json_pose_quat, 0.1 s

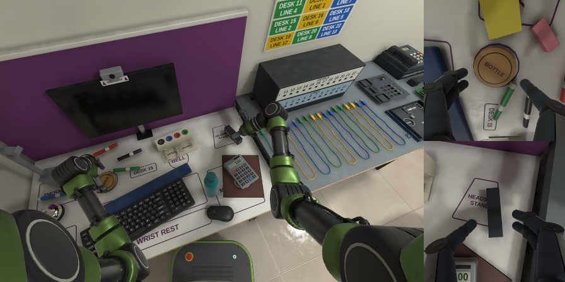R 654 -125 820, 40 30 -87, 61 -79 0, 62, tips 0 -40 145, 12 39 147, -12 39 147. L 426 473 801, 1 0 -100, 94 34 0, 91, tips 0 54 145, 12 -53 147, -12 -53 147. Base. Head 0 57. Camera 104 1 1597, 54 0 -84, 0 -100 0
{"right": {"position": [0.654, -0.125, 0.820], "rotation": [0.083, -0.914, -0.311, -0.245], "gripper": 0.062, "thumb": [0.000, -0.040, 0.145], "index": [0.012, 0.039, 0.147], "middle": [-0.012, 0.039, 0.147]}, "left": {"position": [0.426, 0.473, 0.801], "rotation": [0.003, 0.573, 0.820, 0.001], "gripper": 0.091, "thumb": [0.000, 0.054, 0.145], "index": [0.012, -0.053, 0.147], "middle": [-0.012, -0.053, 0.147]}, "base": [0.000, 0.000, 0.000], "head": [-0.001, 0.996]}

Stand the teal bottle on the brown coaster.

{"right": {"position": [0.653, -0.126, 0.820], "middle": [-0.012, 0.040, 0.147]}, "left": {"position": [0.433, 0.415, 0.822], "rotation": [0.026, 0.610, 0.792, -0.018], "gripper": 0.085, "thumb": [0.000, 0.051, 0.145], "index": [0.012, -0.051, 0.147], "middle": [-0.012, -0.051, 0.147]}, "head": [0.001, 0.996]}
